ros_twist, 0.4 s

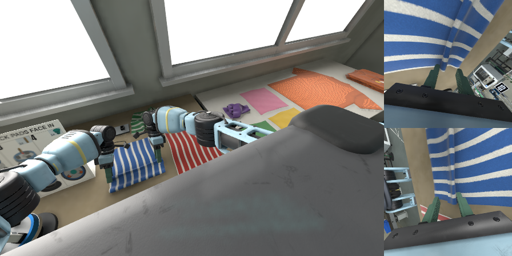R 435 -3 835, -55 20 -81, 83 13 -54, 40. L 433 224 837, -56 26 -79, -83 -16 53, 40. Base. Head -25 50. Camera 88 -32 1433, 58 -27 -77, -42 -91 0

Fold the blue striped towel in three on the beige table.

right_twist: {linear: {x: 0.006, y: 0.001, z: 0.003}, angular: {x: 0.01, y: -0.23, z: -0.04}}
right_gripper: {position: 0.045}
left_twist: {linear: {x: 0.003, y: -0.001, z: 0.004}, angular: {x: 0.01, y: -0.23, z: -0.06}}
left_gripper: {position: 0.046}
cmd_vel: {linear: {x: 0.000, y: 0.000}, angular: {z: 0.000}}
head: {pan: 0.00, tilt: 0.00}
